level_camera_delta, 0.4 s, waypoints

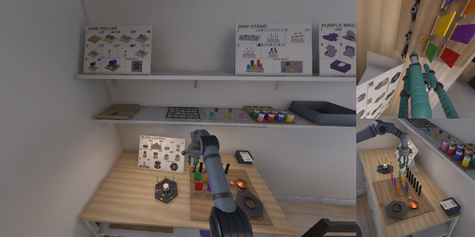R 123 776 666, -1 100 3, 83 3 -56, 50. Base. Camera 918, 0 47 88, 100 0 0

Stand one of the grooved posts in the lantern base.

R518530538503500500483
